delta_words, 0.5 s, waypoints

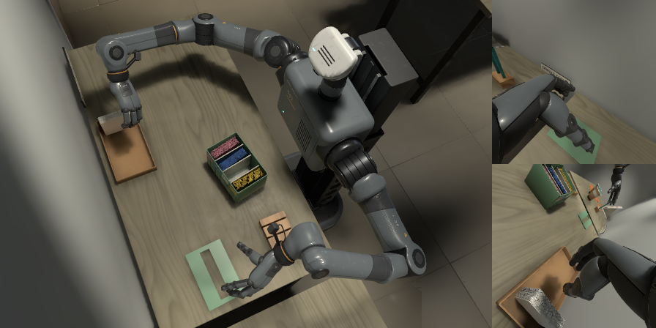R -319 1190 687, -29 94 -17, 59 3 -81, 38, tips 17 20 124, 26 74 125, 6 74 125, -15 74 121. L 36 1117 188, -70 67 26, 27 -9 96, 96, tips 17 13 122, 29 -106 123, 6 -107 125, -18 -107 121. Base. Camera 2158, 5 91 40, 100 -6 0

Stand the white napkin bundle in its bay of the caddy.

R left 91 away 25 tipaway 1 cw 2 tipleft 1 close 1t500500500i500500500m500500500r500500500 L right 0 B500500500
